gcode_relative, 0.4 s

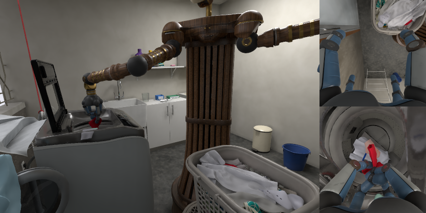R 432 -715 1001, 0 0 -100, 35 94 0, 12, tips 0 -11 177, -16 0 150, 0 21 182, 25 0 113. L 590 523 1310, 0 0 -100, 0 -100 0, 195, tips 0 110 179, 110 0 179, 0 -110 179, -110 0 179. Camera 1308 103 1328, -91 -35 -22, -35 94 -4

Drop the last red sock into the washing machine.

T1 G91 G1 X0.0 Y0.0 Z0.0 A0.0 B0.0 C0.0 S35.6
T1 M100 (thumb) 0.0 -11.3 1.9
T1 M100 (middle) 0.0 5.7 -0.9
